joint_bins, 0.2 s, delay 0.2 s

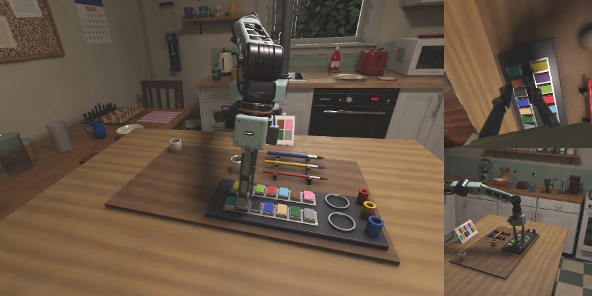R joints -6 74 24 32 -32 67 -69, 770 137 57, 20 -6 -98, -98 -3 -20, 31. Torso joints 434. Base. Camera 1168 230 383, -84 -30 -45, -32 95 -4

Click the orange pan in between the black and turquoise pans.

128 128 128 128 128 128 128 84 128 128 128 128
